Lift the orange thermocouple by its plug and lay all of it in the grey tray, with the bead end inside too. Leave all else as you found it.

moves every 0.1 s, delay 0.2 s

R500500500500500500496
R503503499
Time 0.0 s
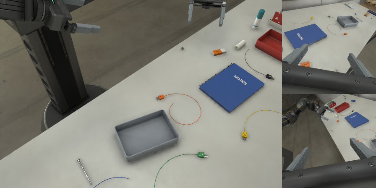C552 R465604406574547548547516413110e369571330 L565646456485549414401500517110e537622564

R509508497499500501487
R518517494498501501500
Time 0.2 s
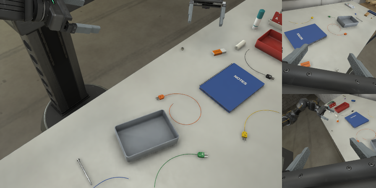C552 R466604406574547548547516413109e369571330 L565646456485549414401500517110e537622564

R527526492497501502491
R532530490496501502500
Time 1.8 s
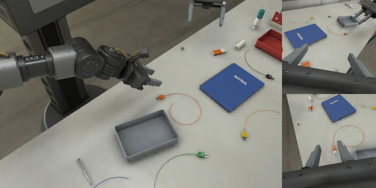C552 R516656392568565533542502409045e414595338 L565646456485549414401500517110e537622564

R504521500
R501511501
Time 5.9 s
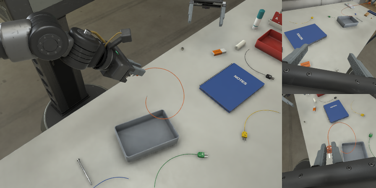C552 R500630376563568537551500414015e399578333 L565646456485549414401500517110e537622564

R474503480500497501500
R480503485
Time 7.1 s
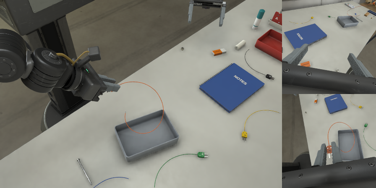C552 R484631364561568540555500417015e379580328 L565646456485549414401500517110e537622564

hold
hold
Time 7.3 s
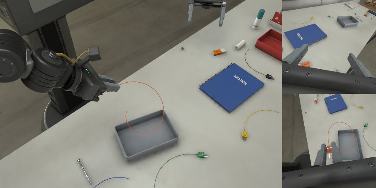C552 R484631364561568540555500417015e379580328 L565646456485549414401500517110e537622564

hold
hold
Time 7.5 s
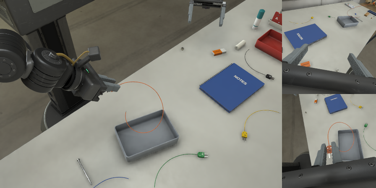C552 R484631364561568540555500417015e379580328 L565646456485549414401500517110e537622564

hold
hold
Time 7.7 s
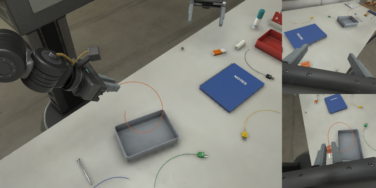C552 R484631364561568540555500417015e379580328 L565646456485549414401500517110e537622564

hold
hold
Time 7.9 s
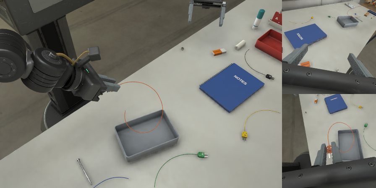C552 R484631364561568540555500417015e379580328 L565646456485549414401500517110e537622564

hold
hold
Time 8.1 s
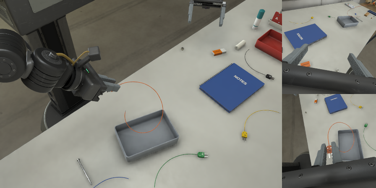C552 R484631364561568540555500417015e379580328 L565646456485549414401500517110e537622564

hold
hold
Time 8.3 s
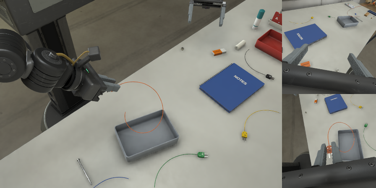C552 R484631364561568540555500417015e379580328 L565646456485549414401500517110e537622564

R500505500
R500512499e500505499
R501521496e502510499
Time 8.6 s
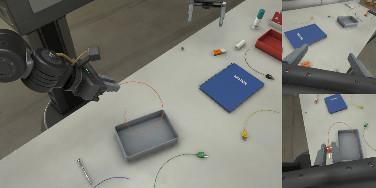C552 R484631364561568540555500417015e379580328 L565646456485549414401500517110e537622564

R502528493e503513499
R504531490
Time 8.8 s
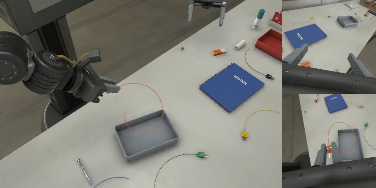C552 R484634364561568540555500417015e379581328 L565646456485549414401500517110e537622564

R504532486
R504532485499500501500
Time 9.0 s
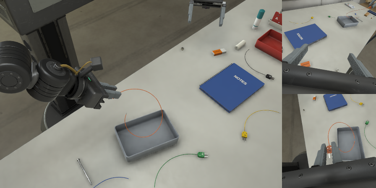C552 R485640363561568541555500417015e380584328 L565646456485549414401500517110e537622564

R504532486
R505531487
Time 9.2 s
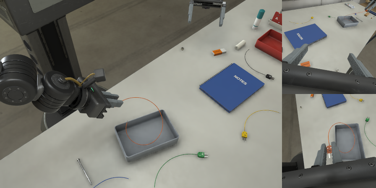C552 R486647360561568541555500417015e381588328 L565646456485549414401500517110e537622564

R507531487499501501500
R511526488
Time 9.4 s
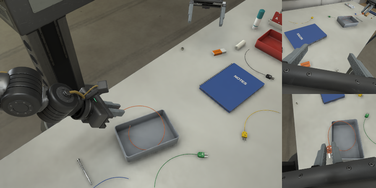C552 R487654356560569540556500417015e383591328 L565646456485549414401500517110e537622564

R515520491
R518517493
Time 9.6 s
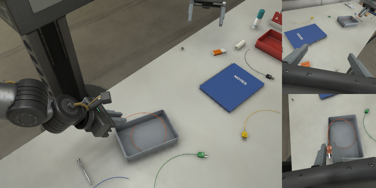C552 R488661354560570540555500417015e386595328 L565646456485549414401500517110e537622564

R518517495
R515517497
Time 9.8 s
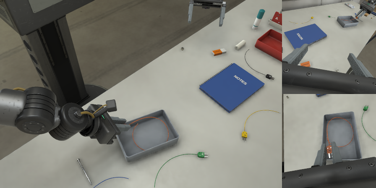C552 R492665351560570539555500417015e389597329 L565646456485549414401500517110e537622564

R510518500
R507518501
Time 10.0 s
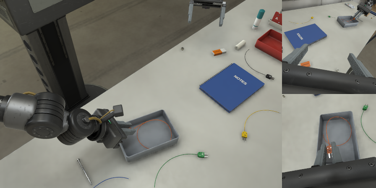C552 R496669350559570539555500417015e394599330 L565646456485549414401500517110e537622564

R505515502
R503511502499500501500
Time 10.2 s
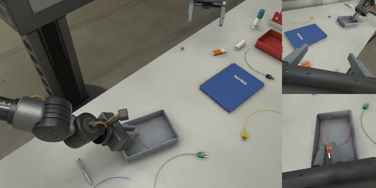C552 R498673350559570539555500417015e397602331 L565646456485549414401500517110e537622564

R502507502
R501503501500500500500
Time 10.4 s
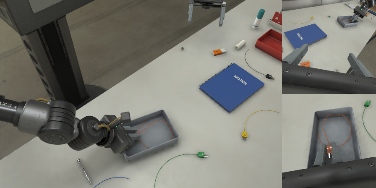C552 R499676351560570539555500417015e399604332 L565646456485549414401500517110e537622564

R500501500
hold
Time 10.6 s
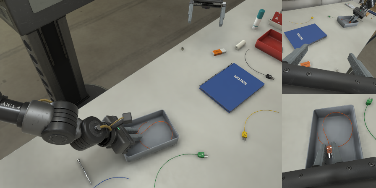C552 R500678351559571539555500417015e400605333 L565646456485549414401500517110e537622564

hold
R500500500500500500511
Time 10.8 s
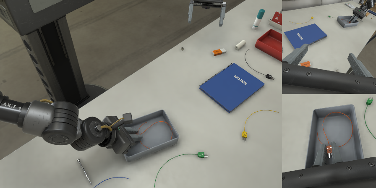C552 R500678351559571539555500417015e400605333 L565646456485549414401500517110e537622564

hold
hold
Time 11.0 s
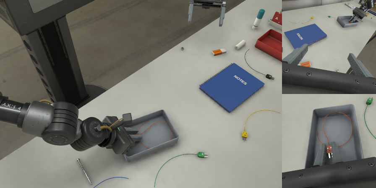C552 R500678351559571539555500417015e400605333 L565646456485549414401500517110e537622564

hold
R499497500
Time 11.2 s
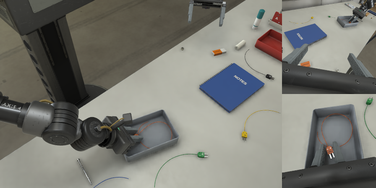C552 R500678351559571539555500417026e400605333 L565646456485549414401500517110e537622564

R499492500
R499483499
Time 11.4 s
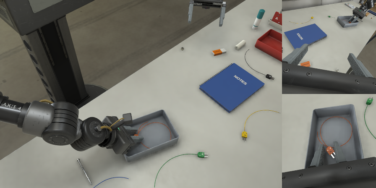C552 R500678351559571539555500417026e400605333 L565646456485549414401500517110e537622564

R499475499
R497469498500500500509
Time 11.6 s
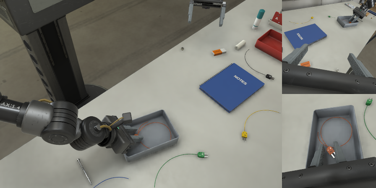C552 R500677351559571539555500417026e399604332 L565646456485549414401500517110e537622564

R494466497501500499500
R492463495502500498532e485477496
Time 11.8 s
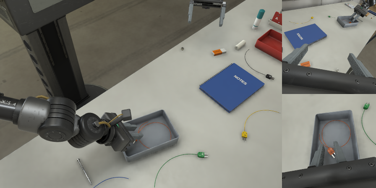C552 R500672351559571539555500417026e398601332 L565646456485549414401500517110e537622564

R489461493502499497500e482478494
R487461491502499497527
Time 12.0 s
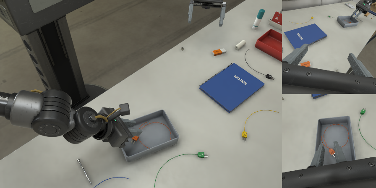C552 R498665350560570539555500416033e396597331 L565646456485549414401500517110e537622564

R487464492502500497500
R490470494502500497508
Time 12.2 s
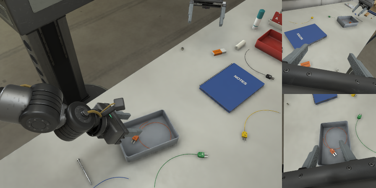C552 R496656349561568540555500417058e392592330 L565646456485549414401500517110e537622564

R493480495
R496489497501500499500
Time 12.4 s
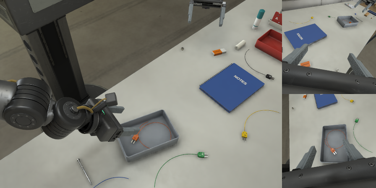C552 R493648347563566541555500417074e387589329 L565646456485549414401500517110e537622564

hold
R500500500
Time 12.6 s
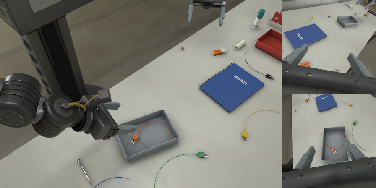C552 R492643346564565542555500417080e385587328 L565646456485549414401500517110e537622564

hold
hold
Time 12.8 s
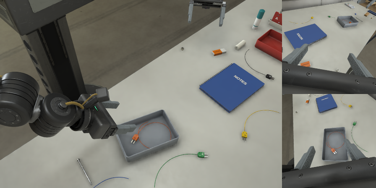C552 R491642345564564542555500416080e384587328 L565646456485549414401500517110e537622564

hold
hold
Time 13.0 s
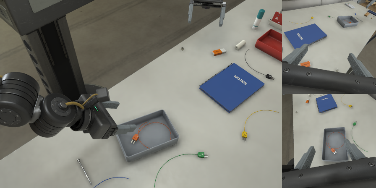C552 R491642345564564542555500417080e384587328 L565646456485549414401500517110e537622564

hold
hold
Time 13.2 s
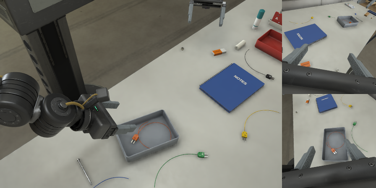C552 R491642345564564542555500417080e384587328 L565646456485549414401500517110e537622564

hold
hold
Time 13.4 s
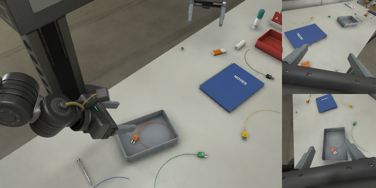C552 R491642345564564542555500417080e384587328 L565646456485549414401500517110e537622564

done
